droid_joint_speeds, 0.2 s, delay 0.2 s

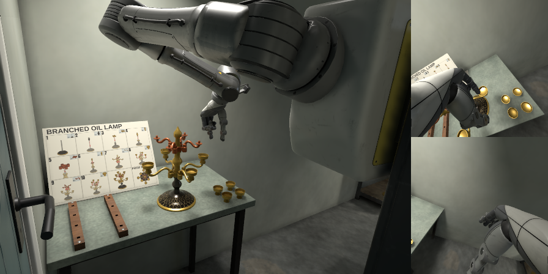R joints 66 89 -47 115 -103 74 -125, 565 -321 468, 2 7 -100, 99 -13 1, 104, tips 9 -10 133, 25 112 135, 7 113 135, -11 113 131. L joints 91 48 -103 131 51 -73 125, 543 63 278, -15 -10 -98, -96 -20 17, 34, tips 13 -16 134, 16 -86 135, 7 -48 78, -11 -44 71. Torso joints 806. Base. Camera -258 509 543, 86 -43 -28, -43 -90 5

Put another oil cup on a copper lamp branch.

[-0.01, 0.00, -0.01, 0.01, -0.01, -0.01, 0.01, 0.00, 0.000, 0.000, 0.000, 0.000, 0.000, 0.000, 0.000, 0.000, 0.000, 0.000, 0.000, 0.000, -0.61, -0.34, -0.16, -0.65, -1.03, 0.61, -0.20, 0.63, 0.000, 0.000, 0.000, 0.000, 0.000, 0.000, 0.000, 0.000, 0.000, 0.000, 0.000, 0.000, 0.008, 0.000, 0.000, 0.00]
